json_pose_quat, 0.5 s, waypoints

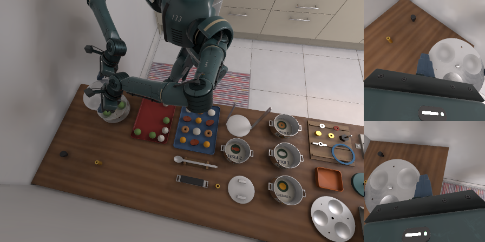R 531 -17 196, 66 -26 -71, -36 -93 1, 0. L 591 153 199, 67 -21 -71, -32 -95 -2, 0. Base. Camera 427 633 833, -15 -34 -93, -84 53 -6
{"right": {"position": [0.531, -0.017, 0.196], "rotation": [0.073, 0.909, -0.167, 0.374], "gripper": 0.000}, "left": {"position": [0.591, 0.153, 0.199], "rotation": [0.051, 0.911, -0.154, 0.379], "gripper": 0.000}, "base": [0.000, 0.000, 0.000]}

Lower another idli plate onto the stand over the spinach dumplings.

{"right": {"position": [0.533, -0.010, 0.191], "rotation": [0.060, 0.910, -0.163, 0.376]}, "left": {"position": [0.589, 0.144, 0.193], "rotation": [0.067, 0.910, -0.162, 0.376]}}
